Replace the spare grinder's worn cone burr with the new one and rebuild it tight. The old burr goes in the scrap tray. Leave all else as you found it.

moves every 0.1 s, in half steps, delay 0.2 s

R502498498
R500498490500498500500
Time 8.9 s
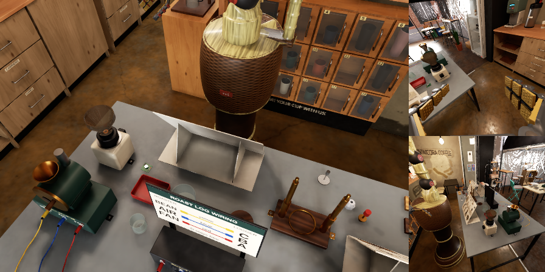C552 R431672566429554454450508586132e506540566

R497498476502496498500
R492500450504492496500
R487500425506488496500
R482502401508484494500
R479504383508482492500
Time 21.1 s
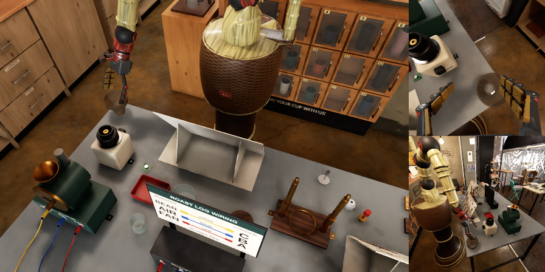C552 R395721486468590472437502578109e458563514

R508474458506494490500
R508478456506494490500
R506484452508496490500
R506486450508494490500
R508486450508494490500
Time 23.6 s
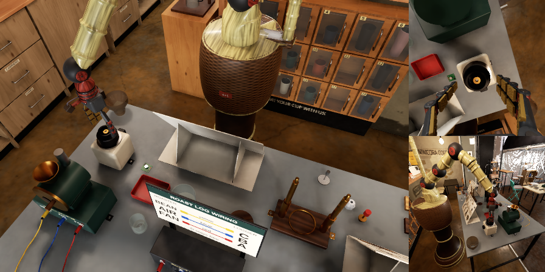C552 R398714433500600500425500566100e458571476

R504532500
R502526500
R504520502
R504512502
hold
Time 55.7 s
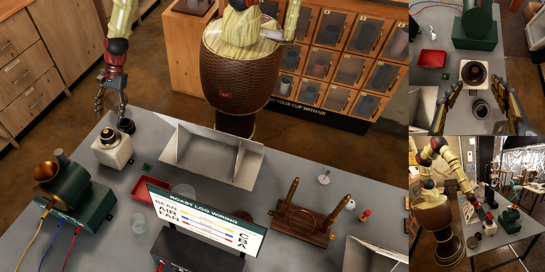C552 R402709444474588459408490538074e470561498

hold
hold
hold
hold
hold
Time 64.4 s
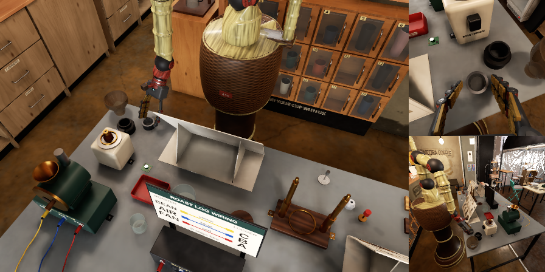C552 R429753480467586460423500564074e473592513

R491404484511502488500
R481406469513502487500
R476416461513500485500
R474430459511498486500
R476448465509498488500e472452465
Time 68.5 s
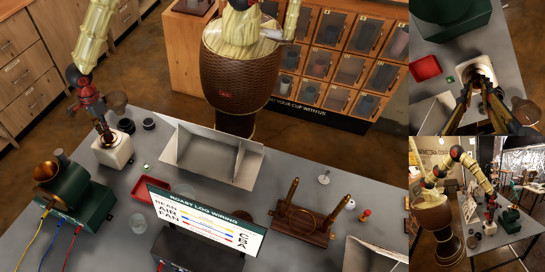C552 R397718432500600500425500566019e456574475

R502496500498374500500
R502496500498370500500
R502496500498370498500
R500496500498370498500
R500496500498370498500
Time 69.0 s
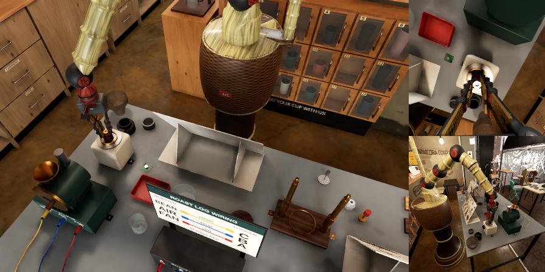C552 R397718432500600500401500485019e457574475

R500496500498370498500
R500496500498372500500
R500496500498372500500
R500496500498370500500
R500496498498370500500
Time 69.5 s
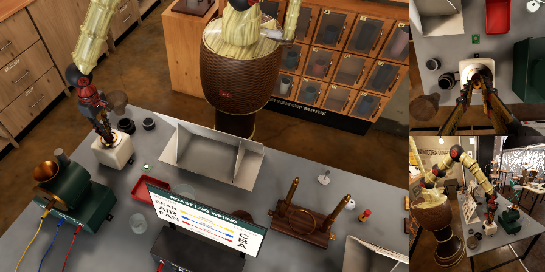C552 R397718432500600500470500404019e456574475

R500496498498370500500
R500496498498372500500
R502496498498372498500
R502496498498370498500
R502496498496370498500
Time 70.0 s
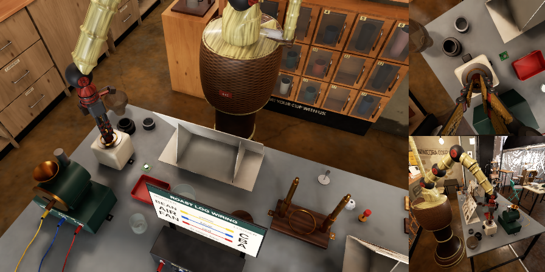C552 R397718432500600501573501432019e456574475

R502496498496370500500
R502496498496370500500
R502496498498370500500
R502496500498372500500
R502496500498372498500
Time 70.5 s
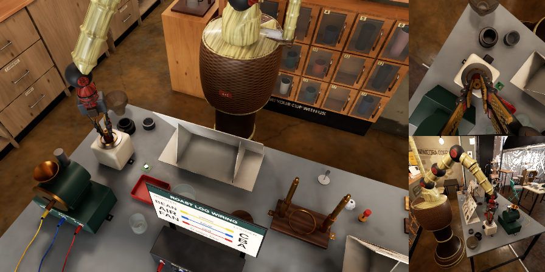C552 R397718432500600500593500537018e457574475

R502496500498370498500
R502496500498370498500
R502496500498372500500
R502496500498380500500
R502496500498422500500
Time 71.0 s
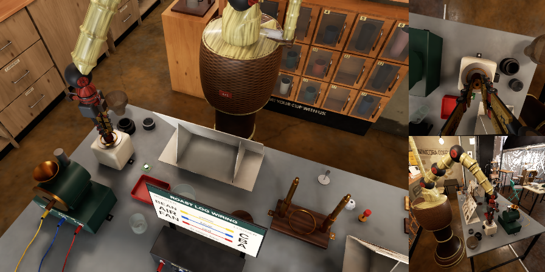C552 R397718432500600501507499600018e457574475

R502496500498468500500
hold
hold
R502496500498500500510
R502496500498500500509
hold
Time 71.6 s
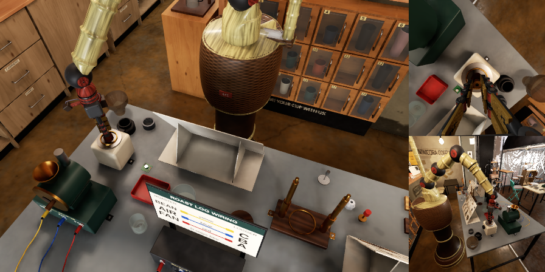C552 R397718432500600501462499592018e457574475

hold
hold
hold
R504496502500508500500
R504494502500546502500
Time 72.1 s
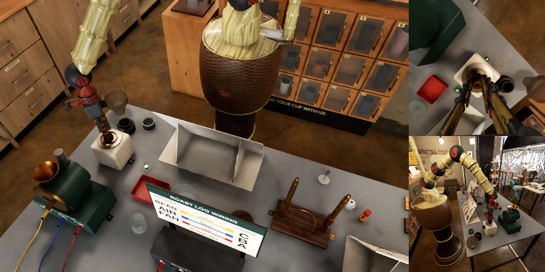C552 R397718432500600500461500592027e457574475

R504496502502588502500
R504496502502612502500
R504498502502618500500
R502496502500618500500
R502496502500616502500
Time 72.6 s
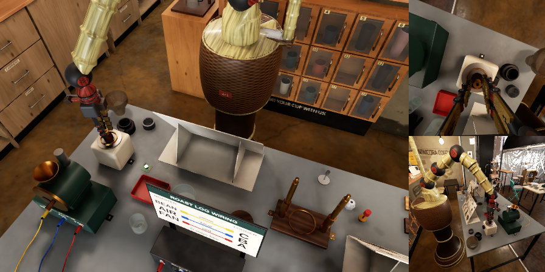C552 R397718432500600500511500599028e457574475

R502496500502616502500
R504496500502618502500
R504496500502618500500
R502496502500616500500
R502496502500616502500
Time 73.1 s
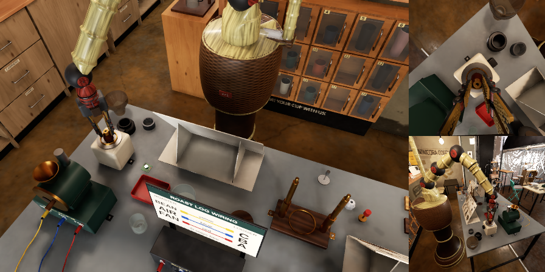C552 R397718432500600500591500542028e457574475

R502496502502618502500
R504494500502618500500
R504496500502616500500
R504498502502616502500
R502498502502616502500
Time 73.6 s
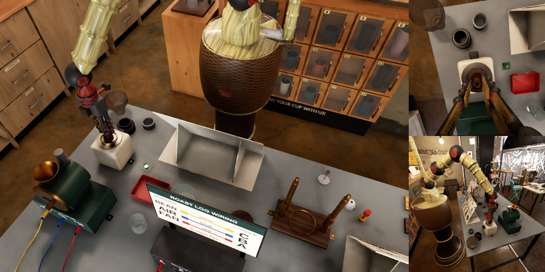C552 R397717432500600500583500444028e457574475

R502496502500618502500
R502494502500618502500
R504494502500618502500
R504496500500616500500
R504496500500616500500
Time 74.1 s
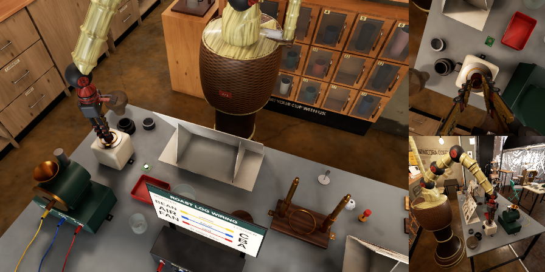C552 R397718432500600500495500400028e457574475

R502496500502610500485
R502496502502572502500
hold
R504496502500504500500
hold
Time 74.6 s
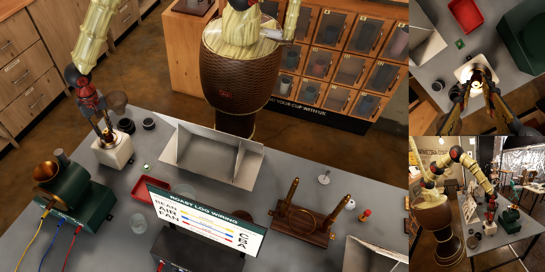C552 R397718432500600500418500443028e457574475

hold
hold
hold
R500496500498492502493
R500496500498454500504
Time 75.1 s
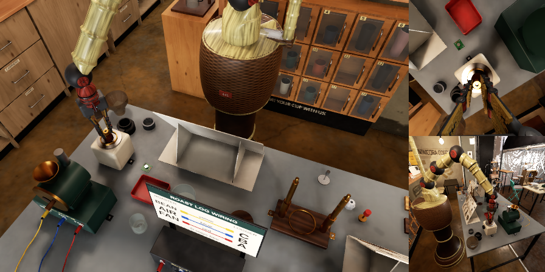C552 R397718432500600501417501445019e457574475

R500496500498412500500
R500496500498388500500
R500496500498382500500
R500496500498382500500
R500496498498382500500
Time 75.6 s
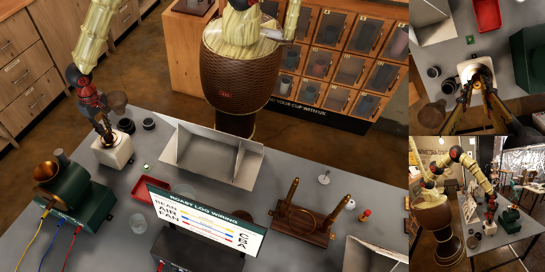C552 R397718432500600500453500412019e457574475

R500494498498382500500
R500494498498380500500
R500494498498380500500
R502494498498380500500
R502494498498382500500
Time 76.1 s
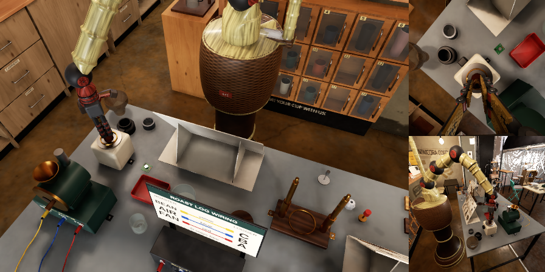C552 R397718432500600501551500414019e457574475

R502494498496382498500
R502494498496382498500
R502494498498380498500
R502494498498380500500
R502494498498380500500
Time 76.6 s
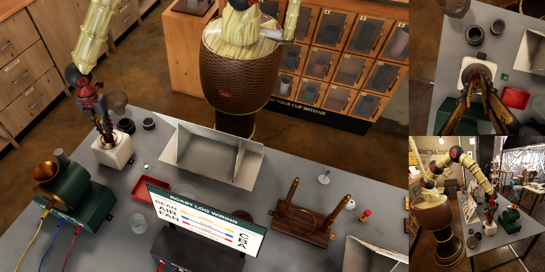C552 R397718432500600500600500499019e457575476

R502494500498382500500
R502494500498382498500
R502494500498382498500
R502494500498382498500
R502494500498382500500
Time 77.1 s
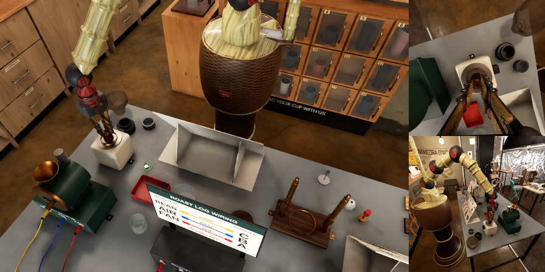C552 R397718432500600501552499585019e458575475

R502494500498390500500
R502494500498428500500
hold
hold
R502494500498500500500
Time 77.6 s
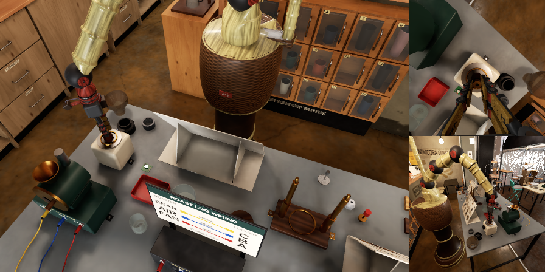C552 R397717432500600501464499593019e458575475

hold
hold
hold
R502494500500502500510
R502494500500502500508
hold
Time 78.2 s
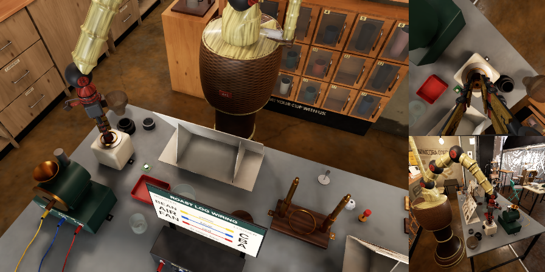C552 R397717432500600500461500592019e458575476

hold
hold
hold
hold
hold
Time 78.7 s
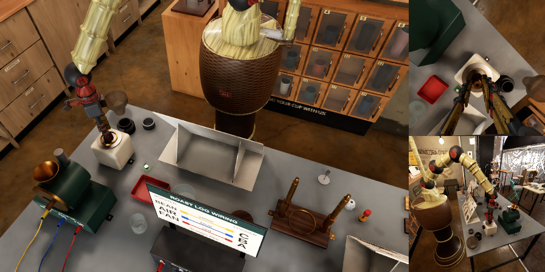C552 R397717432500600500462500592027e458574476

R504498502500524500500
R504498502500568502500
R502496502500602502500
R502496502502616502500
R502494502502618500500
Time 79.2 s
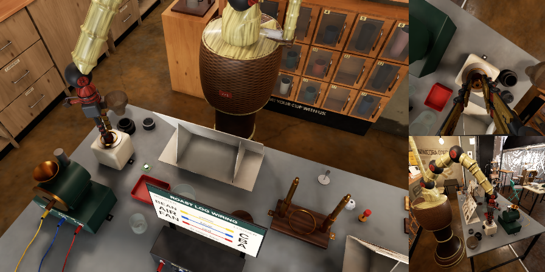C552 R397717432500600500491500600027e458575476

R504496500502618500500
R504496500500616502500
R504496500500616502500
R504496502502616502500
R502496502502618500500
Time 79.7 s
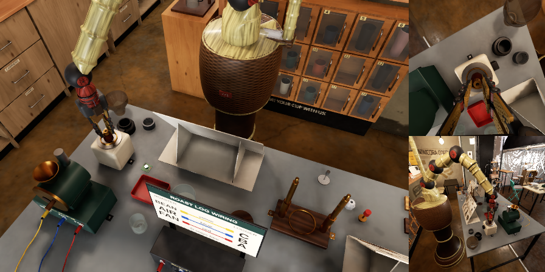C552 R397717432500600500580500560027e458575476

R502496502502618500500
R502496502500618502500
R502496502502616502500
R504496502502616500500
R504496500500616500500
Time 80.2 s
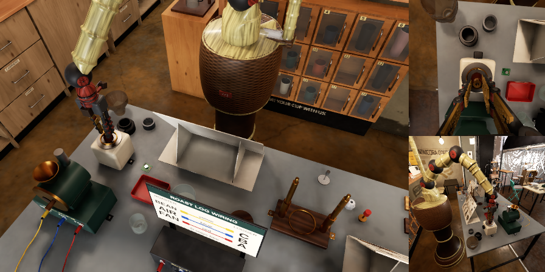C552 R397717432500600500592500462027e458575476

R502496500500618502500
R502494500502618502500
R502496502502616500500
R504496502500616502500
R504498502500616502500
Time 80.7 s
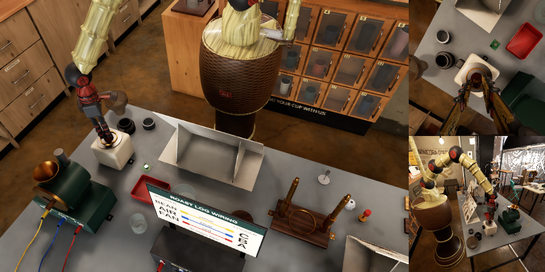C552 R397717432500600500515500401027e458575476

R504496502502618502500
R504496502502618500500
R502496500500592500485
R502496500500548500500
hold
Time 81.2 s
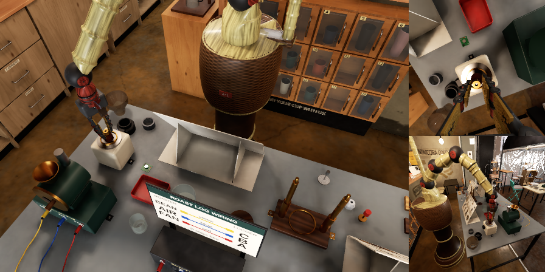C552 R397717432500600500424500435027e458575476

R504496502
hold
hold
hold
hold
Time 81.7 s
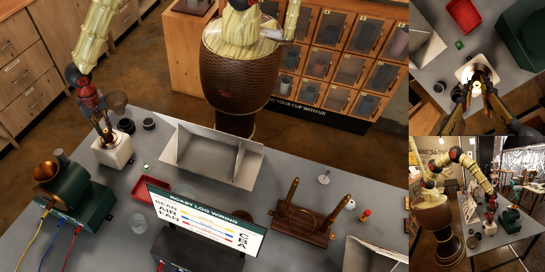C552 R397717432500600500417501444019e458575476

hold
R500496500500500502504
R500496500498476502500
R500496500498432500500
R500496500498398500500
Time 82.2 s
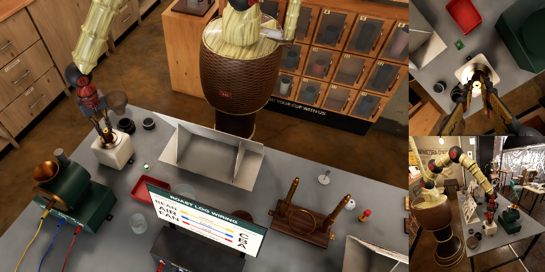C552 R397717432500600501417501444019e458575476

R500496500498384500500
R500496500498382500500
R500496498498382500500
R500496498498382500500
R500494498498380500500
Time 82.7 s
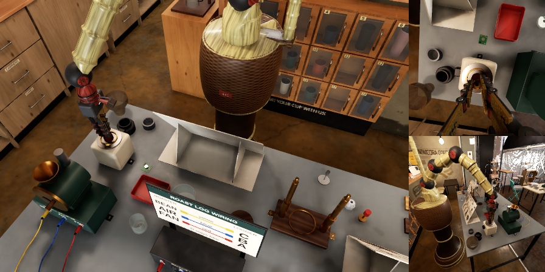C552 R397717432500600500492500400019e458575476

R500494498498380500500
R502494498498382500500
R502494498498382500500
R502494498498380500500
R502494498498380498500
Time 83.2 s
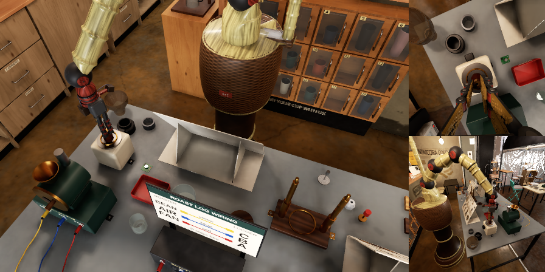C552 R397717432500600501581500441019e458575476

R502494498498382498500
R502494500496382498500
R502494500496382498500
R502494500498380500500
R502494500498382500500
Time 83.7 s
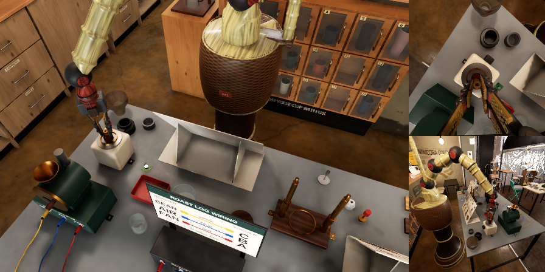C552 R397717432500600500592500539019e458575476

R502494500498382500500
R502494500498384500500
R502494500498382500500
R502494500498382500500
R502494500498408500500
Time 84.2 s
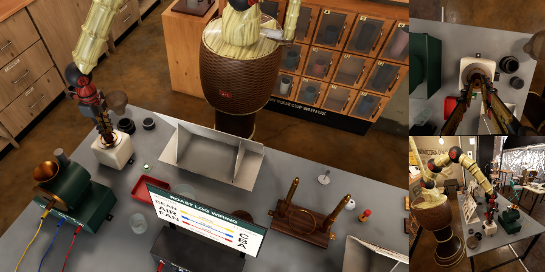C552 R397717432500600500514500599019e459575476

R502494500498452500500
Re486502489
Re486502489
hold
R502494500500500500510
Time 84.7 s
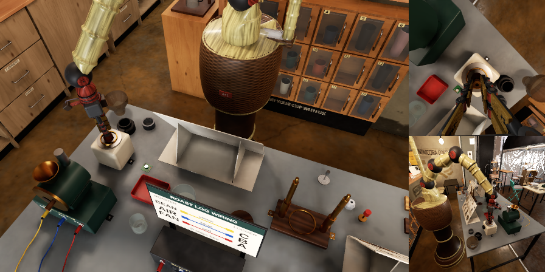C552 R397717432500600500462500592019e459575476

R502494500500500500509
hold
hold
hold
hold
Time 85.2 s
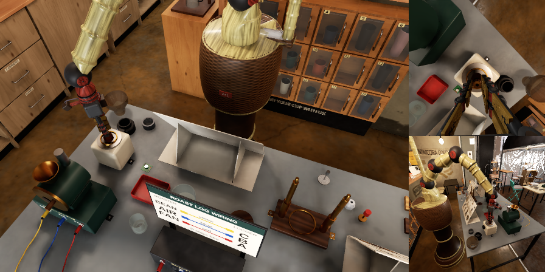C552 R397717432500600500462500592026e458575476

R504498502500508500500
R502496502500546500500
R502496502500588502500
R502496502500612502500
R504496502502616502500
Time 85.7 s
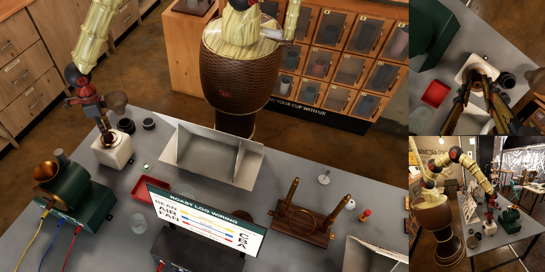C552 R397717432500600500481500598028e458575476

R504496502502618500500
R504496500502618502500
R502498500500618502500
R502496500500616502500
R502496502500616500500
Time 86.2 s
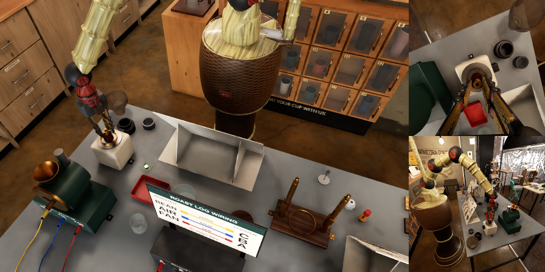C552 R397717432500600500574500567028e458575476

R504496502502616500500
R504496502502618500500
R504496502502618500500
R504496502502616502500
R504496502502616502500
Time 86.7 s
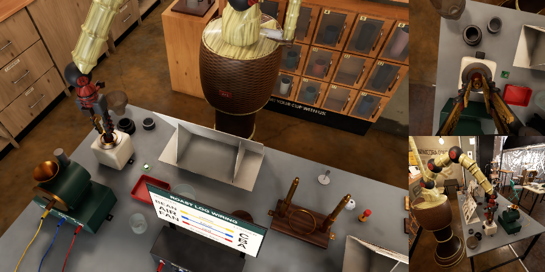C552 R397717432500600500596500471028e459575476

R504496500500616502500
R502496500500618500500
R502496502500618500500
R502496502502618500500
R502496502502616502500
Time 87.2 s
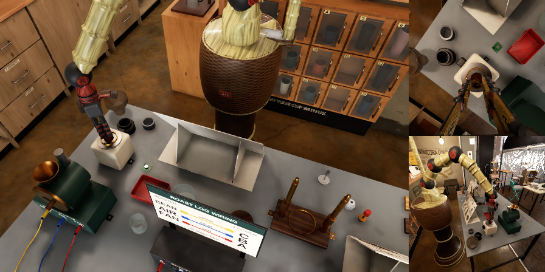C552 R397717432500600500525500403028e459575476

R504496500502616502500
R504496500500616502500
R504496500500610502485
R502496502500572500500
R502496502500530500500
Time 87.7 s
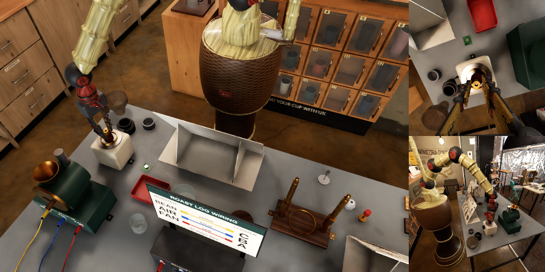C552 R397717432500600500431500428028e459576476

hold
hold
hold
hold
R500494500500498502493
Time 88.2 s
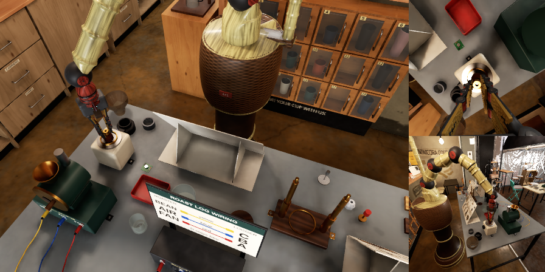C552 R397717432500600500416500445019e459576477

R500494500500492500504
R500494500500454500500
R500494500498412500500
R500494500498388500500
R500494500498382500500
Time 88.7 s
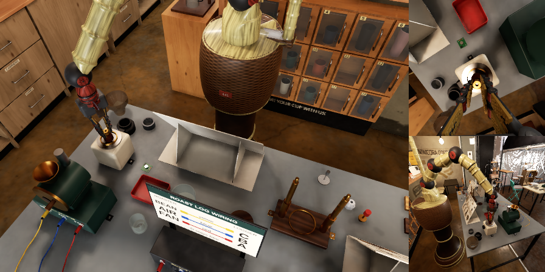C552 R397717432500600501429501430019e459576476

R500494498498380500500
R502494498498380500500
R502494498498382500500
R502494498498382500500
R502494498496380498500
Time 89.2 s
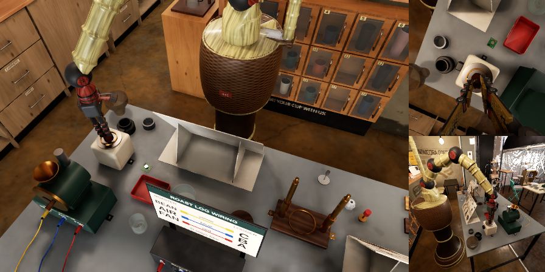C552 R397717432500600501523501403019e459576476

R502494498496380498500
R502492498498382500500
R502492498498382500500
R502492498498380500500
R502492500496380500500
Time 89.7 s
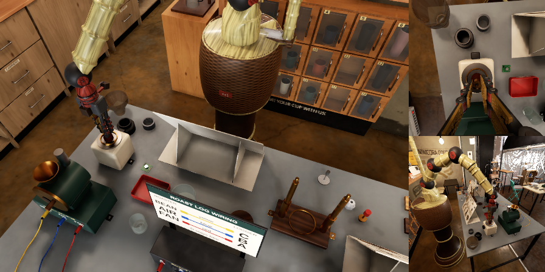C552 R397717432500600501595500469019e459576476

R502492500496382498500
R502492500498382498500
R502492500500382500500
R502492500498382500500
R502492500498382500500
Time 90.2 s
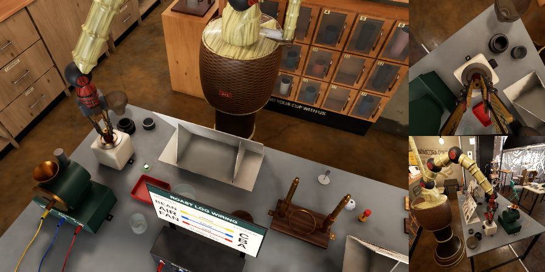C552 R397717432500600500576500566019e459576477

R502492500498382498500
R502490500498382500500
R502488500498392500500
R502488500498430500500
R502494500500470500500
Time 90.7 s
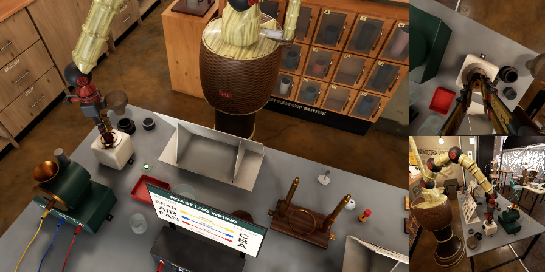C552 R397717432500600500483500598019e459576477

hold
hold
R502490502
R502482502498504500500
R498472508500512500500
